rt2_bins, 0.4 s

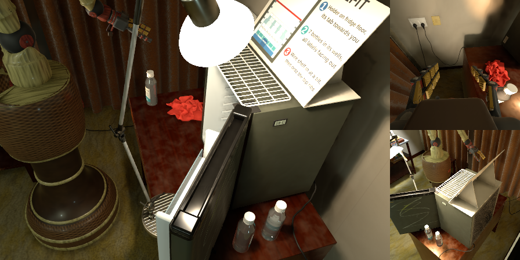R 602 114 1040, 81 -23 -54, -27 -96 0, 90. Base. Camera 80 -1272 1780, 37 62 -69, 88 -48 5

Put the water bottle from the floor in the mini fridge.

0 128 128 128 128 128 128 82 88 64 142
